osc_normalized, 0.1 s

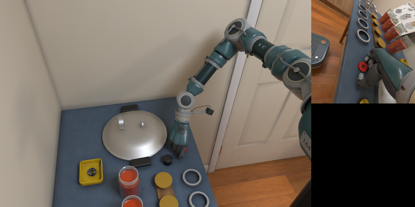R 353 -310 -4, 1 0 -100, 37 93 1, 28, tips 16 17 107, 16 76 107, 6 44 75, -10 40 66, -21 39 59. Base. Camera 584 342 944, -13 -70 -70, -98 18 0

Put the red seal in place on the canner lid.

[0.000, 0.000, 0.000, 0.000, 0.000, 0.000, 0.46, 0.004, 0.014, 0.003, 0.003, -0.018, 0.003, 0.000, 0.000, 0.000, 0.000, 0.000, 0.000, 0.000, 0.000, 0.000, 0.000, 0.000, 0.000]
